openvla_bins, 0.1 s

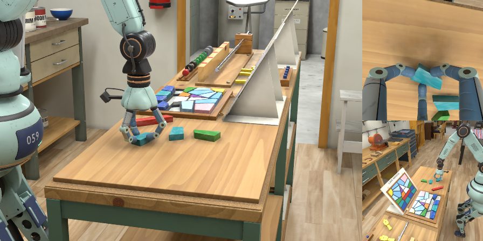R -109 51 1494, 0 95 30, 58 -24 78, 33, tips 0 -25 132, 22 12 132, -21 11 132. Base. Camera 519, 0 -95 -30

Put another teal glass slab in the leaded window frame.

128 128 128 128 128 128 31 128 128 128 127 128 128 128 128 128 128 128 128
